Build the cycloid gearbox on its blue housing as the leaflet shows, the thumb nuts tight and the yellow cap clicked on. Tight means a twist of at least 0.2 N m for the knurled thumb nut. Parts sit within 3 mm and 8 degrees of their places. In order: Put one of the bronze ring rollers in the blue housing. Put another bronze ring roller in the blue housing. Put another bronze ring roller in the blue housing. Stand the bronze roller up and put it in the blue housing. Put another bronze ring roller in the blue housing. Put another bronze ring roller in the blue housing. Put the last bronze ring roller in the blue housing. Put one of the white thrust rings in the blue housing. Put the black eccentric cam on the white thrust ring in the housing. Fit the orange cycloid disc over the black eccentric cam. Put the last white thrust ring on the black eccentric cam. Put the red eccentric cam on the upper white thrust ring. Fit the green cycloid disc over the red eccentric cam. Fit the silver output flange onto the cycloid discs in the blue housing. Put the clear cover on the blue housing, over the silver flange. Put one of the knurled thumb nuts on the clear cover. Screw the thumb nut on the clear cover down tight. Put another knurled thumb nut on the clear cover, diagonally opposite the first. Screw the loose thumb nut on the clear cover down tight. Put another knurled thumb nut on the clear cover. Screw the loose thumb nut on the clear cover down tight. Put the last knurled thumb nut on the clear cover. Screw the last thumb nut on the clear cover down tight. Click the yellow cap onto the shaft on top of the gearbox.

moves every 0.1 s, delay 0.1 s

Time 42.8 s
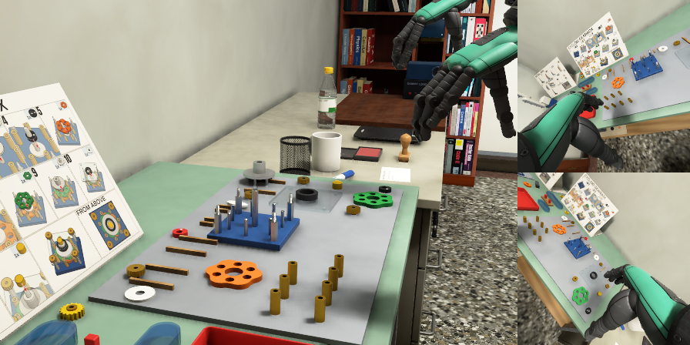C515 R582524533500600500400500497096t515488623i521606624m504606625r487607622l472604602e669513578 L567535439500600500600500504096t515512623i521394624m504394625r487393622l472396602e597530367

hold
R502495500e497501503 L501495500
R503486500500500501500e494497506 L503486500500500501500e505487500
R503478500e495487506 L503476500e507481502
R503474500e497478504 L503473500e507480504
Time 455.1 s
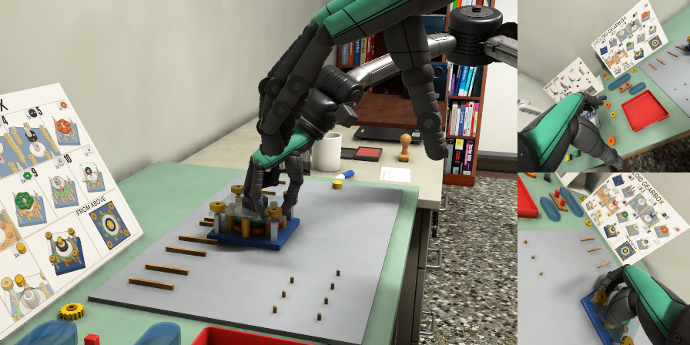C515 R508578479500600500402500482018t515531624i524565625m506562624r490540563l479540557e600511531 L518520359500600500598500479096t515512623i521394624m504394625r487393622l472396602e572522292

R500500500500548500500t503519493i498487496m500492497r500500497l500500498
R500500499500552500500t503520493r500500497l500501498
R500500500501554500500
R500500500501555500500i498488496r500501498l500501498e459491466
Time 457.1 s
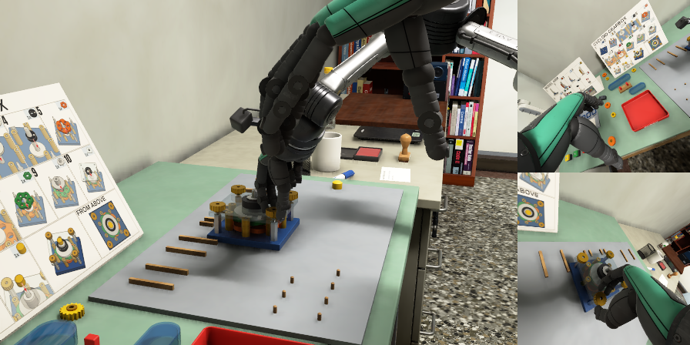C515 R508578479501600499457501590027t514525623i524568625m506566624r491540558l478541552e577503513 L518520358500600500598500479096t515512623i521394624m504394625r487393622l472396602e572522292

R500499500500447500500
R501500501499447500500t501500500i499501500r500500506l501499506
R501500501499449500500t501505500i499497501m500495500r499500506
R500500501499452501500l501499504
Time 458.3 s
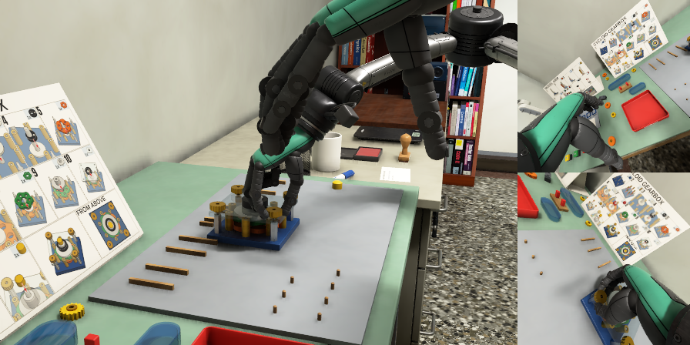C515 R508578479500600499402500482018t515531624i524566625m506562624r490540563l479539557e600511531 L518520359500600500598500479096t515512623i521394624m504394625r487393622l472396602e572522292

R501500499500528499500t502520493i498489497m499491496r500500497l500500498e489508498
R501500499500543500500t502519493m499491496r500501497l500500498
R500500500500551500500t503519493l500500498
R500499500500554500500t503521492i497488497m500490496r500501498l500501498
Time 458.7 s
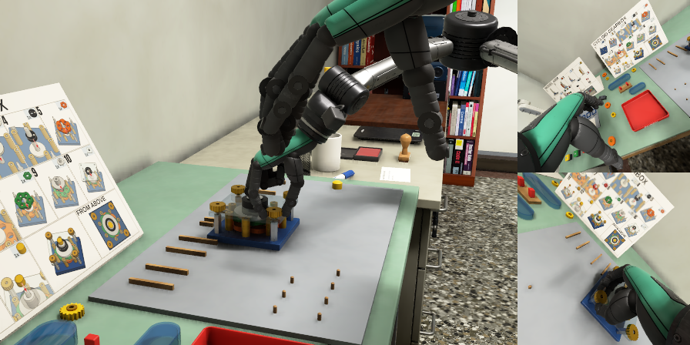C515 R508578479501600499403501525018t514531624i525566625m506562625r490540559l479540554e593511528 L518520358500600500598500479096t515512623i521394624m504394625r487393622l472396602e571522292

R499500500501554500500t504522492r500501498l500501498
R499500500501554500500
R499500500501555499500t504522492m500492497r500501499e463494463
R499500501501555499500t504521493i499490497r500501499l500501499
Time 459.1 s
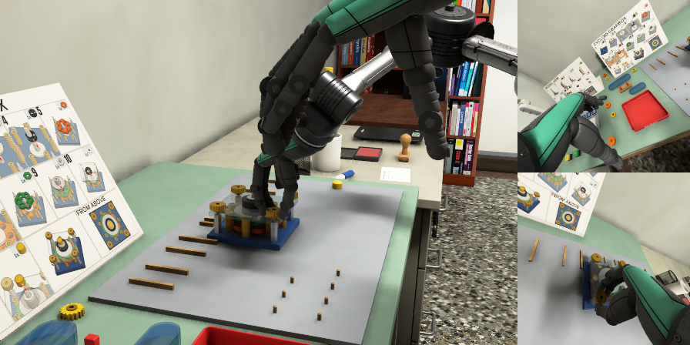C515 R508578479500600498441502581018t514530624i523565625m506561624r490541557l478541552e581510519 L518520358500600500598500479096t515512623i521394624m504394625r487393622l472396602e571522292

R500500501501554499500e471498463
R500500501501554499500t503514496i499494498m500495498e476495463
R499499502501555500500t501503500i499499500m500499500l500499500e479496464
R499499502501548500500t500499500i499501500m500501500r500499501
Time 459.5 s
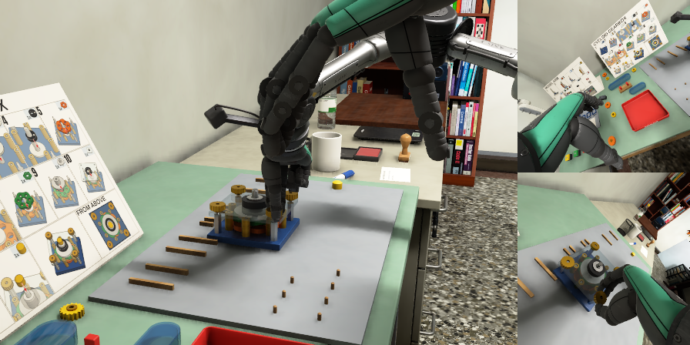C515 R508578479501600498516502599018t513530624i524564625m507562624r490542556l478542551e568508504 L518520358500600500598500479096t515512623i521394624m504394625r487393622l472396602e572522292

R500499502500527500500t501499500i500502500m500502500l500499501
R500500502500502500500t502499499i500503500m500502499
R500500501500475500500t502499499i500504500m500502499
R500499501500456500500t502499499m500503500
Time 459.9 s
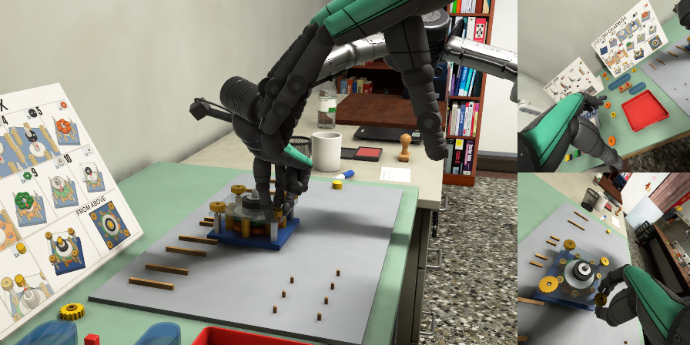C515 R507578479500600499553501584024t512526624i523566625m507564624r490541557l478541552e564509498 L518520358500600500598500479096t515512623i521394624m504394625r487393622l472396602e571522292

R501499500500448500500i500501500e521483523
R501499500500447500500e523489528
R501500500500447500500
R500500500500447500500m500501500r500500501
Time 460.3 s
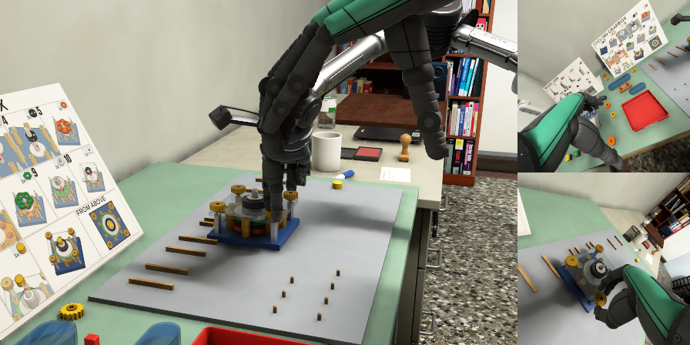C515 R508578479501600499486502599028t514525623i523568625m507566624r490541557l478541552e572504508 L518520358500600500598500479096t515512623i521394624m504394625r487393622l472396602e572522292

R500500500500447501500t500500501m500502501r500500502l501499504
R500499500500447501500t501500501r500499506l501499503
R501499501500447500500r500499504
R501499501499448500500t501502500i501497500m500497500r500499507l501499505e536510527
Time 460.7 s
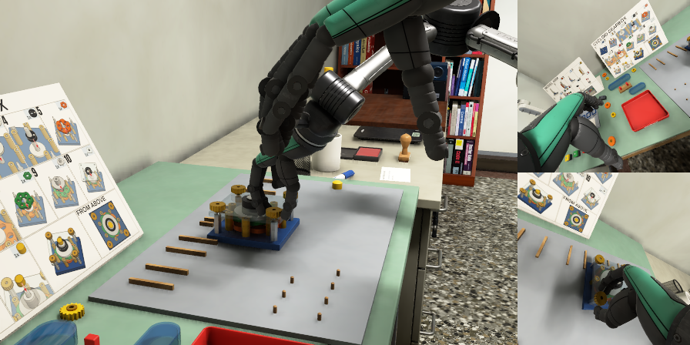C515 R508578479501600500420501560028t514525624i523568625m507568625r490541559l478540554e586505522 L518520358500600500598500479096t515512623i521394624m504394625r487393622l472396602e572522292

R500500501499451500500t500505500i501496500m500495500
R500500501499455501500i500496500
R500500501499471501500t500504500i500501500m500497500
R500500501499489501500t501504499i499497499m500497499
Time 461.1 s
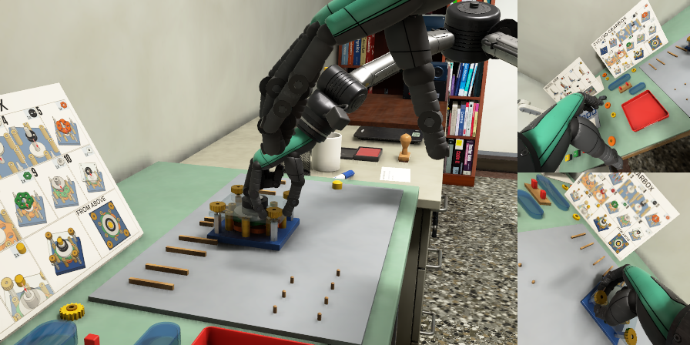C515 R508578479501600501400501491022t515528624i524566626m507565625r490540566l479539559e598509530 L518520358500600500598500479096t515512623i521394624m504394625r487393622l472396602e572522292

R500500500499498500500t502519494i498489497m499491496r500501498l500501498
Rt502525491i498485496m499488495r500500497l500500497
Rt502523491i498487496m499489495
R500499500499503500500t502522492i498487496m500490496r500500497l501500498
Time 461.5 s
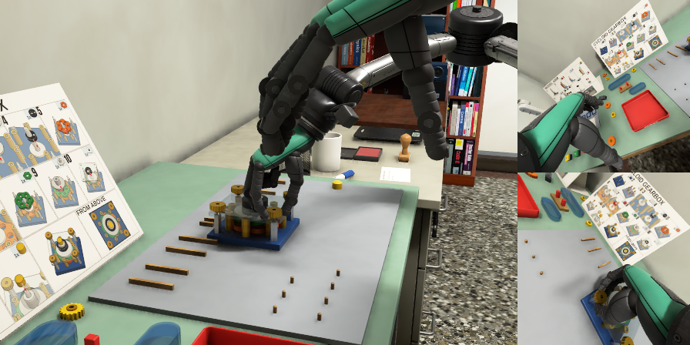C515 R508578479500600500402500481018t515530624i524565625m506562625r490540565l479539558e600511531 L518520358500600500598500479096t515512623i521394624m504394625r487393622l472396602e572522292

R501500499500518499500t502521493r500500497l501501498e495505500
R501500499500536499500t502519494i499488497m500492497l501501498e485508496
R500500500500548500500t502520493m500491496r500500497l500500498
R500500500500553500500t503522492i498488496m500490496l500500498
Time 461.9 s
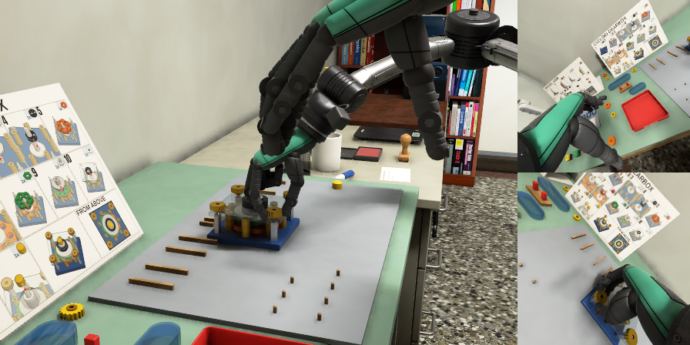C515 R508578479501600499400501507018t514531624i524565625m506562625r491540561l479540555e597512531 L518520358500600500598500479096t515512623i521394624m504394625r487393622l472396602e572522292

R500500500501554500500
R500500500501555500500t504520493m500491496r500501497l500501498
R499500501501555499500t504519494i498490497m500492497e462492464
R499500501501554499500
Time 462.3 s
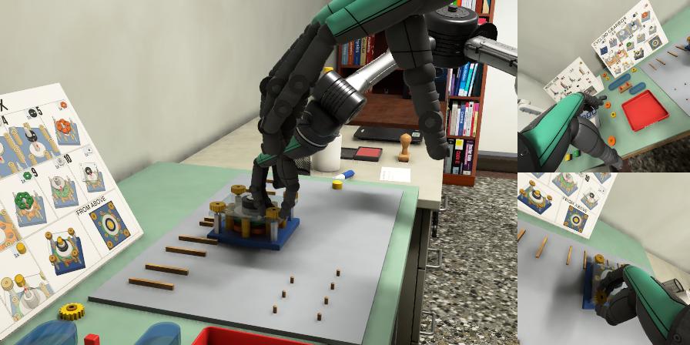C515 R508578479500600498442502581018t514530624i524564625m506562625r491540558l479540553e579509517 L518520358500600500598500479096t515512623i521394624m504394625r487393622l472396602e571522292

R500500501501554499500r499501499l500501499e470500465
R500500501500555499500t504518495i498493498m499494498e473498463
R500500501501555499500t502508498i499497499m500497499e478493462
R500499502501554500500t499500500i500501500m500501500r501499500l500499501
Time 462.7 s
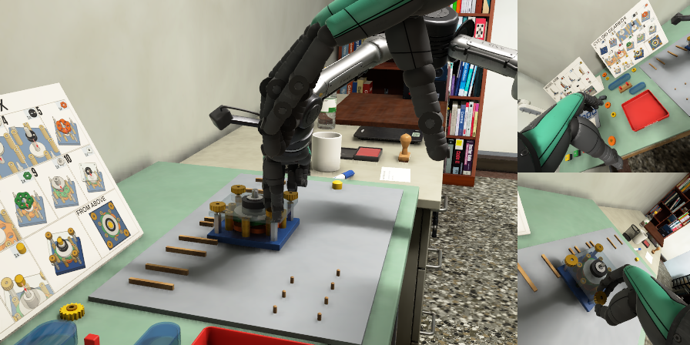C515 R508578479501600498507502600018t514529624i524563625m506561625r490541557l479541551e569509506 L518520358500600500598500479096t515512623i521394624m504394625r487393622l472396602e572522292

R500499502501538500500t500499500
Rt501499500i500502500m500502500
R500500501500487500500t502499500i500503500m500503500e503492502
R500500501500463500500t502498500i500504500m500504500
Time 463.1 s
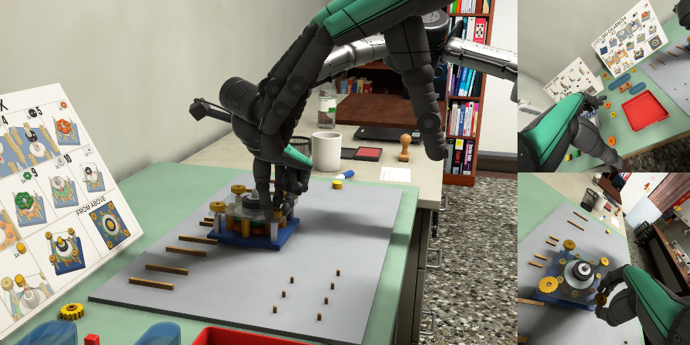C515 R508578479500600499556501583023t512526624i524564625m506563625r491540557l478540552e564510498 L518520358500600500598500479096t515512623i521394624m504394625r487393622l472396602e572522292

R501499500500450500500i500502500
R501499500500447500500t500499499
R501499500500447500500
R500499500500447500500m500501500r500499502l500500502
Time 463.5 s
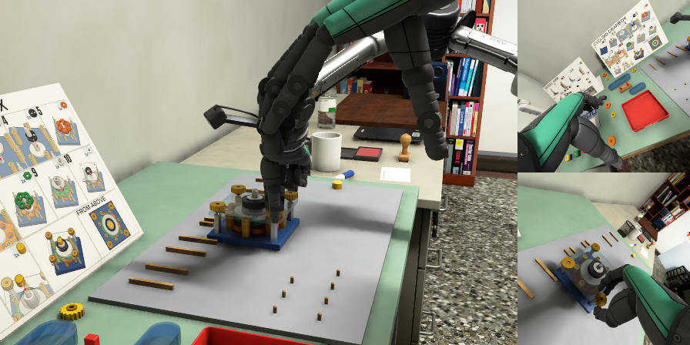C515 R508578479501600499495501600028t514524624i524568625m506567625r491540557l478540552e571504506 L518520358500600500598500479096t515512623i521394624m504394625r487393622l472396602e571522292

R500500500500447500500t501500500i500501500m500502500r499501505l501498503
R500500500500447500500t501501501r499500505l501499505
R501499500499448500500r499500504l500500503
R501499501499448500500t501500501r500500505l500500504
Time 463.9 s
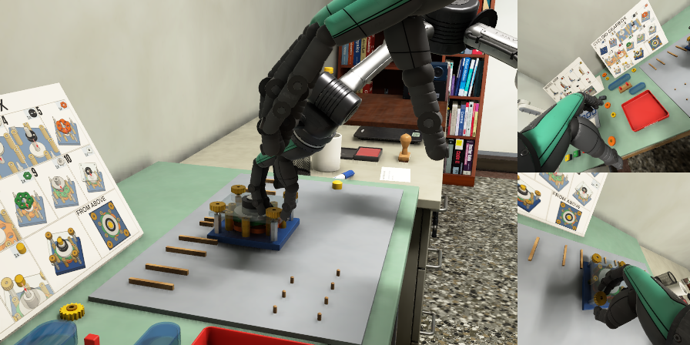C515 R508578479502600500426501567029t514524624i524568625m506568625r490540561l479539555e584504520 L518520358500600500598500479096t515512623i521394624m504394625r487393622l472396602e571522292

R500500501499449501500t500505500i500497500m500496500r500500504
R500500501499452501500t500506500e527510518
R499500501499462501500t500506500i500497501
R499499501499480501500t500503499i499500500m500499500
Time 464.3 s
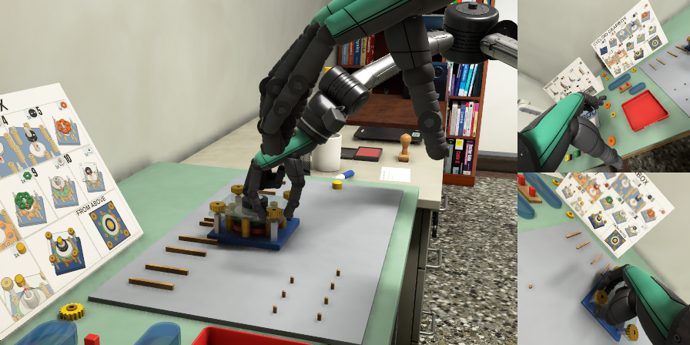C515 R508578479501600500400501492023t515529625i524567625m506566625r490540566l479539559e599509531 L518520359500600500598500479096t515512623i521394624m504394625r487393622l472396602e572522292

Rt502517494i498493498m500493497r500500498l500500499
Rt504531487i498485495m499486494r500500497l501500497
Rt504535484i498482494m499484493
R500499500500510499500t505536483i498481493m499483493r500500497e497504500
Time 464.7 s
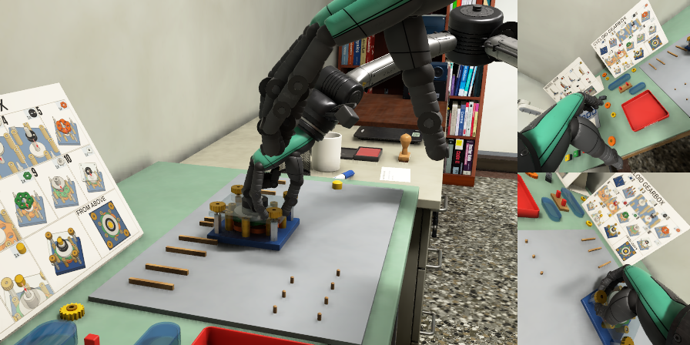C515 R508578479500600500402500481018t515532624i524565625m506563624r490540564l479539558e600510531 L518520358500600500598500479096t515512623i521394624m504394625r487393622l472396602e572522292

R500499499500528499500m500485494r500500497l501500497e490510499
R500499499500543500500t505531486i496482494m500488495
R499499499500551500500t505528488i496485495m500490495r500500497
R499499499500554500500t505524491i497487496m499492497r500500497l500500498
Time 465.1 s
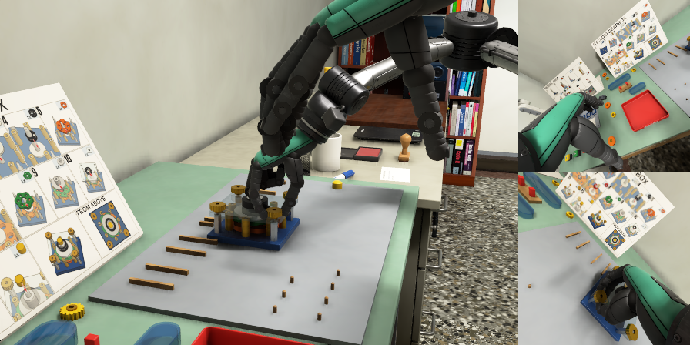C515 R508578480501600499401501516015t513533623i525565625m506561624r490540561l480539555e596513530 L518520359500600500598500479096t515512623i521394624m504394625r487393622l472396602e571523292

R499499499501555500500t505521493i498489497m500494498
R498499500501555500500t505518495i498491498m500496499r500501498l500501498
R498500500501555500500t505516495i498492498m500497499e463492462
R498500501501555500500t505514495i498494498m500498499r499501498l500501499
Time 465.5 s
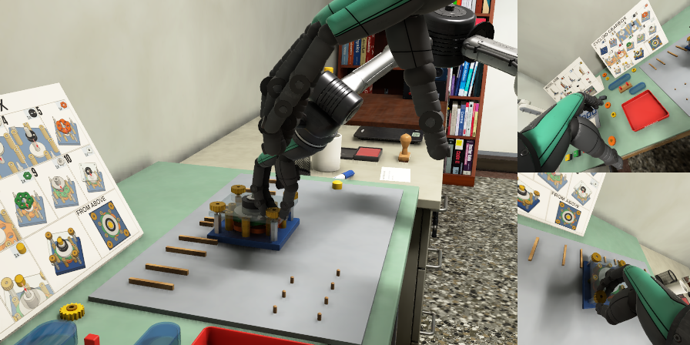C515 R508578479501600498441502581017t513531624i524565625m506561624r491540558l479539553e581510519 L518520358500600500598500479096t515512623i521394624m504394625r487393622l472396602e571523292

R499500501501555500500t505512497i499495499m500499500r499501499l500501499e470501463
R499500501501555499500t503508498i499497499r500501499e475497462
R499499502501554499500t500502500i500499500m501500500r501500501l500500501e479497464
R499499502501548500500t499500500i500501500m500501500l500499501
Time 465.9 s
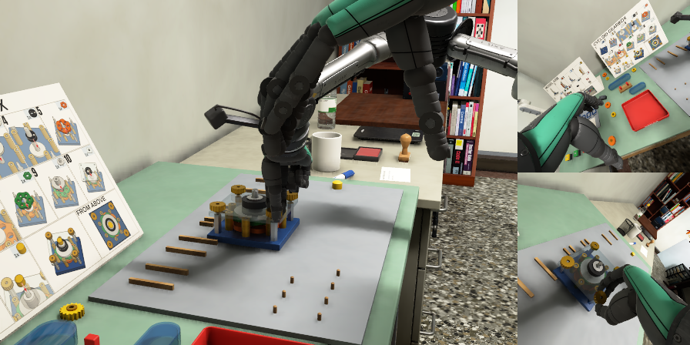C515 R508578479501600498526501597019t513529624i524564625m506561624r490541557l479541551e566508501 L518520358500600500598500479096t515512623i521394624m504394625r487393622l472396602e572522292

R499500502501528500500t501500500i500502500m500502500
R499500502500502500500t502499500i500503500m500502500
R500500502500475500500t503499500i500503500m500503500
R500499501500456500500t502498500i500503500m500504500e515482517
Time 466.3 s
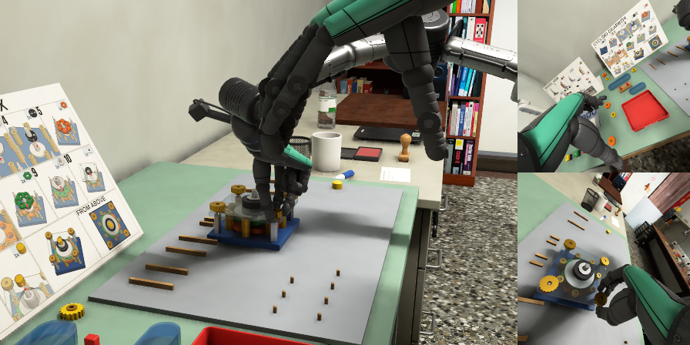C515 R507579479501600499553501585023t511527625i524566625m506563624r491541558l479540552e564510498 L518520358500600500598500479096t515512623i521394624m504394625r487393622l472396602e572522292

R501499500500448500500t502499499
R501499500500447500500i501500500m500501500e524491531
R501499500500447501500i500499500
R500499500500447501500
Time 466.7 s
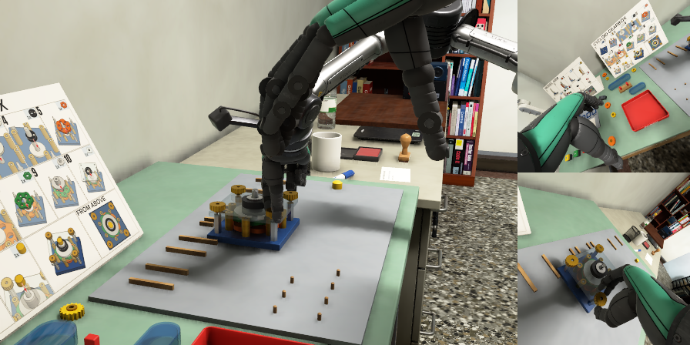C515 R508578479501600499486501599028t513525624i524569625m506567624r491541558l479540552e572504508 L518520358500600500598500479096t515512623i521394624m504394625r487393622l472396602e572522292

R500499500500447500500t500499500r499499502l501500502
R500499500500447500500t501500500i500501500m500501500l501499502
R501500501499447500500t501500501m500502501r499501504l500499505
R501500501499448500500t502503501i500497501m500498501r500500507l500500506e536510527
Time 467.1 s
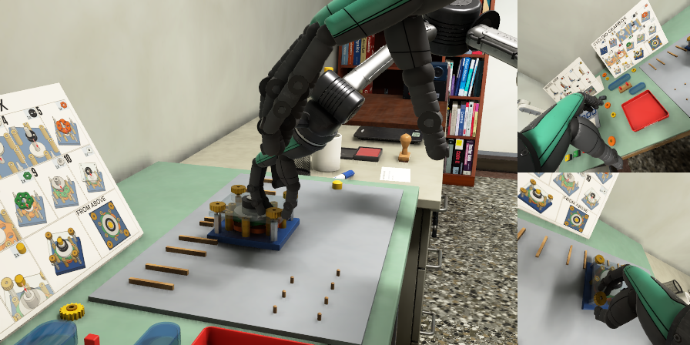C515 R508578479502600500420501560028t513524624i524568625m506566624r490540559l479539554e586505522 L518520358500600500598500479096t515512623i521394624m504394625r487393622l472396602e572522292

R500500501499451501500t501504501m500497501r500500506l500500505
R499500501499455501500t501506500i500495500m500495500
R499500501499471501500t501504499i499497499m500499499
Rt501513496i499493497m500495497r500500498l500500498
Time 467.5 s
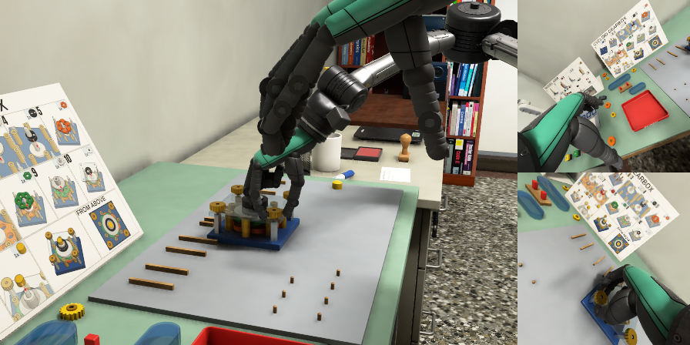C515 R508578479501600500400501491023t515528625i524566626m506565626r490540566l479539560e599510531 L518520358500600500598500479096t515512623i521394624m504394625r487393622l472396602e572522292

Rt502521492i498489496m500491496r500500497
Rt503527489i498485495m500488495l501500497
Rt504533486i497482494m500486494r500500497l501501497
R500499500500502500500t503530487i498483494m500487494r500500497
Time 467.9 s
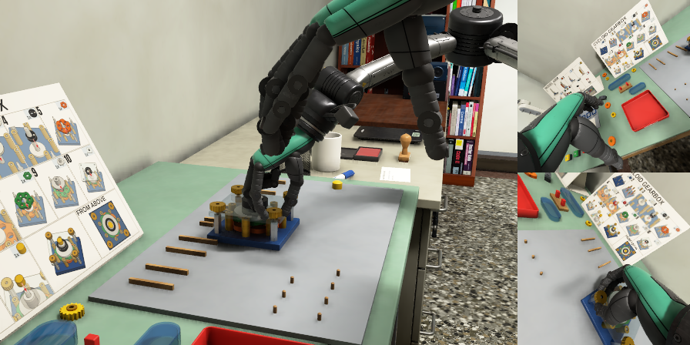C515 R508578479500600500402500482018t515531623i524565625m506563624r490540564l479539558e600511531 L518520358500600500598500479096t515512623i521394624m504394625r487393622l472396602e571522292

R501499499500518499500t502523492i498486496m499490497l501500498e494505499
R501499499500537499500t502520493i499487496m499492497r500500497l500500498e485508496
R500499500500548500500m499491496l500500498 Le501499500
R500499500500552500500r500501497l500500498
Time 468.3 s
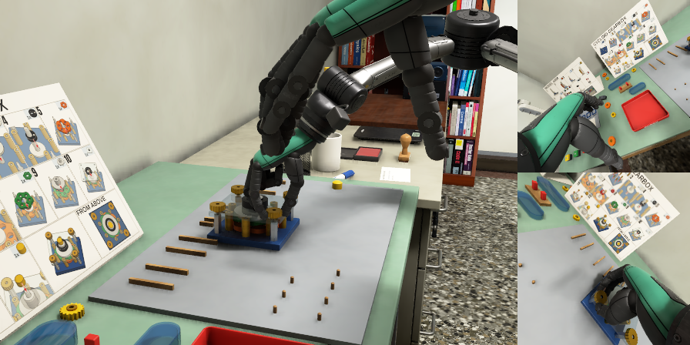C515 R508578479501600499400501507018t514531624i524565625m506563625r490540561l479539555e597513531 L518520359500600500598500479096t515512623i521394624m504394625r487393622l472396602e571523292

R500499500500554500500t504521492l500501498
R499499500501555500500t505520493i497489497m500492497r500501498
R499499500501555499500e461495464
R499499500501555499500
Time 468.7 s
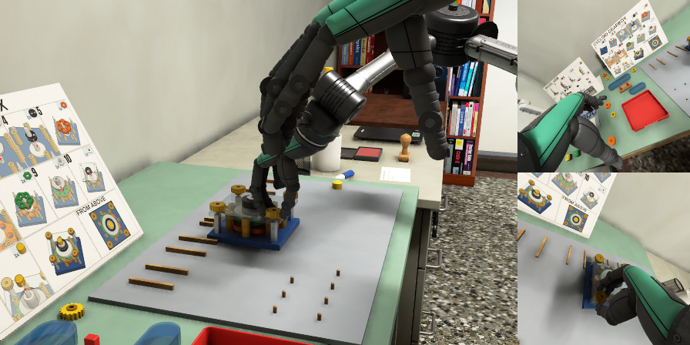C515 R508578479501600498434502575017t513531624i525564625m506562624r491541558l479540552e583510521 L518520358500600500598500479096t515512623i521394624m504394625r487393622l472396602e572522292

R499499501501554500500t506520493i498490497m500495498r499501499l500501499e469500464
R499500501501554500500t505518494i498491497e473498463
R499499502501555499500t502508498i499496499m500498499e477493461
R499499502500554499500t500501500i500501500m500501500r501499501l500499501
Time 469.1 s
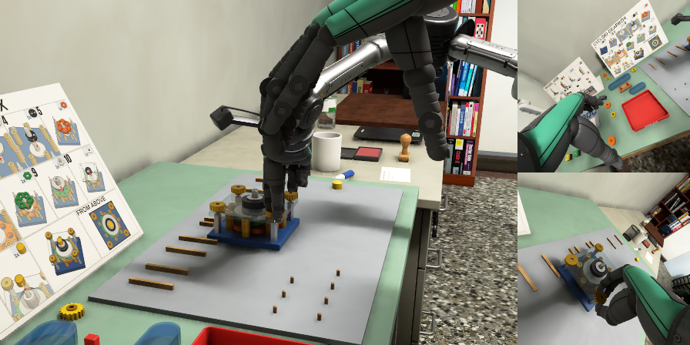C515 R508579479500600498506502600017t513530624i524564625m506561624r490542557l478541551e569509506 L518520358500600500598500479096t515512623i521394624m504394625r487393622l472396602e572522292

R499499502500538500500t500499500i500502500
Rt501499500i500503500m500502500
R500499502501488500500t502499500i500503500m500502500
R500499501501463500500t503499500i500503500m500503500e511485512
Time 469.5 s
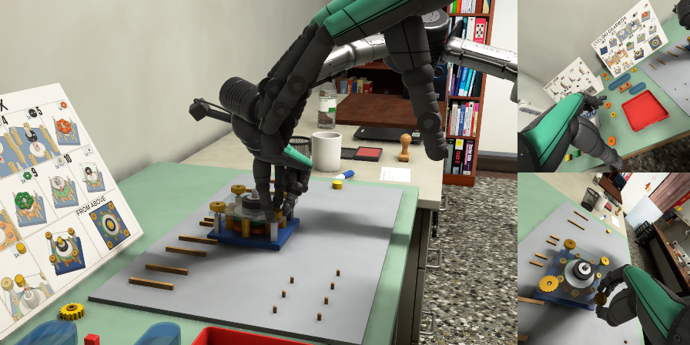C515 R507578479500600498556501583022t511527624i524565625m506563624r491541557l478540552e564510498 L518520358500600500598500479096t515512623i521394624m504394625r487393622l472396602e572522292

R500500501500450500500t503499499
R501500501500447500500
R501500501500447500500
R501499500500447500500
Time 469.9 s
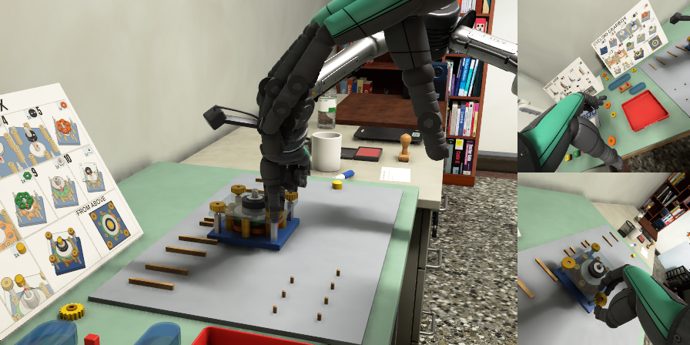C515 R507579479501600499495501600027t514525624i524568625m506566624r491541558l478540552e571504506 L518520358500600500598500479096t515512623i521394624m504394625r487393622l472396602e572522292

R501499500500448500500
R500499500500447500500
R500500500499447500500t500500501m500501501r499499502l500500502
R501500501499447500500t501498501m501501501r499500509l501499506
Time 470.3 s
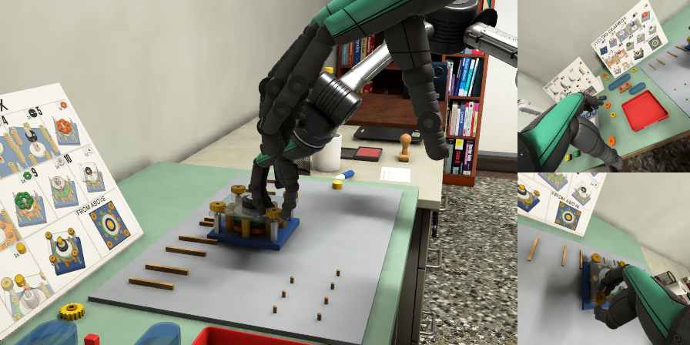C515 R508578479501600500426501567027t514525623i524568625m506566624r491541558l478540552e584504520 L518520358500600500598500479096t515512623i521394624m504394625r487393622l472396602e572522292

R501500501499449501500t501502501i500496500m501497501r499500508l501499507
R500500501499452501500t501504500
R499499501499462501500i500496500m500496500
R499499500499480501500t500504500i500501500m500501500e507503504
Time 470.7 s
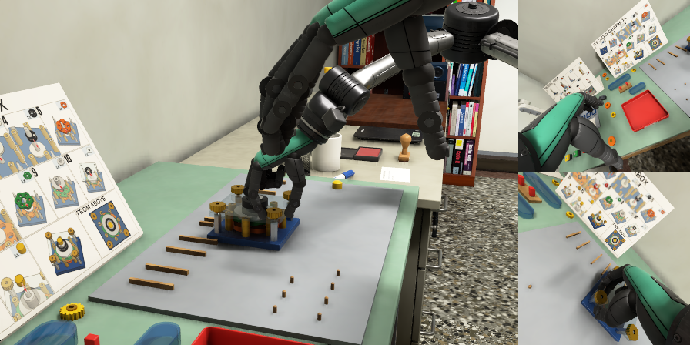C515 R508578479501600500400501499025t515526624i524567625m507565625r490540566l479539559e598510530 L518520359500600500598500479096t515512623i521394624m504394625r487393622l472396602e572522292

R500499500499495500500t500503500
Rt500504499i499496499m500497499
Rt502520494i498488497m499488496r500500498l500500498
Rt504533486i497480494m499481492r500500497
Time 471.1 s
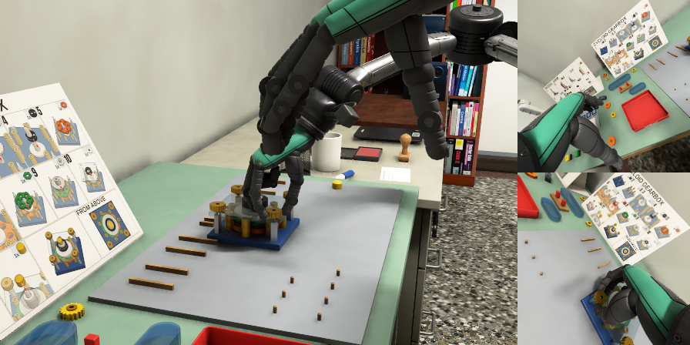C515 R508578479500600500402500481022t515529624i524567625m506565625r490540566l479539559e600510531 L518520358500600500598500479096t515512623i521394624m504394625r487393622l472396602e572522292

R500500500500502500500t504536483i497480493m499481491l501500497
R501500500500518499500t504534484m499483492r500500497e494508500
R501500500500537499500t503530488i497484495m499485494r500500497l501501498e486510497
R500500500500548500500t503526489i498485495m500487494l500500498
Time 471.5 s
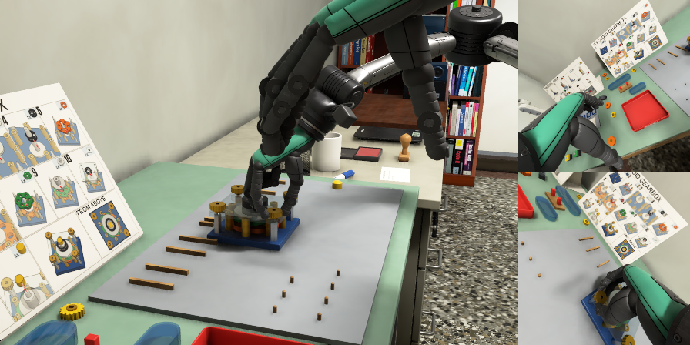C515 R508578479501600500400501492017t515531624i524564625m506562625r490540563l479539557e599511531 L518520358500600500598500479096t515512623i521394624m504394625r487393622l472396602e572522292

R500500500500552500500t502522492i498487496m501489496r500500497l500500498
R500500501500554500500t501518494i498490497m500491497l500500498
R500500500501555500500t501514496i498492498m500493498r500501497l500501498
R500501500501555499500t501511497i498494498m500495498r500501497l500501498e461492463
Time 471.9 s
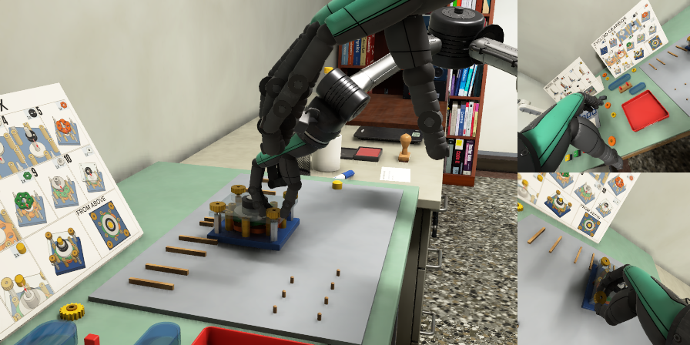C515 R508578479501600498420502560018t515530624i524564625m506562625r490540560l479540554e587511524 L518520358500600500598500479096t515512623i521394624m504394625r487393622l472396602e571523292

R500500501501554499500t501509498i499495499m500497499l500501498
R500500501501554499500i499496499r500501498e469501464
R500501501501554499500e474498464
R500501501500554499500t501505499i500499500m500499500e477492461
